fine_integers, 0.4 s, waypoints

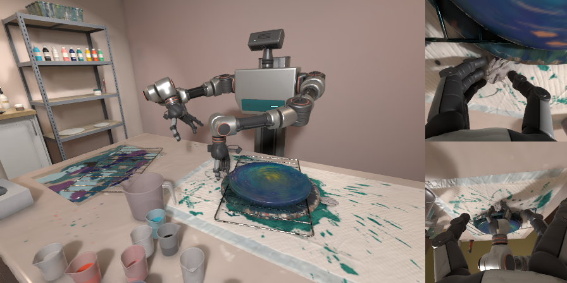R 607 -214 185, 2 42 -91, -100 6 0, 99, tips 0 -59 145, 23 104 128, 0 58 146, -23 104 128. L 614 -39 22, -1 0 -100, 99 17 0, 42, tips 0 31 145, 23 -27 146, 0 -29 146, -23 -25 147. Base. Camera 1341 346 466, -82 -47 -33, -49 87 -4
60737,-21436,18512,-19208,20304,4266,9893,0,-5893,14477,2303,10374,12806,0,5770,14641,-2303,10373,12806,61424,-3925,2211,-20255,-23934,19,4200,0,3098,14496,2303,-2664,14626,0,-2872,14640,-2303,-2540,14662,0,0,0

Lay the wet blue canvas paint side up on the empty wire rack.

60844,-20528,18285,-19179,20330,4287,9909,0,-5906,14468,2303,10320,12797,0,5800,14651,-2303,10320,12797,61512,-3316,7855,-20252,-23933,19,7515,0,4972,14512,2303,-4747,14646,0,-4695,14660,-2303,-4669,14683,-1,-15,3
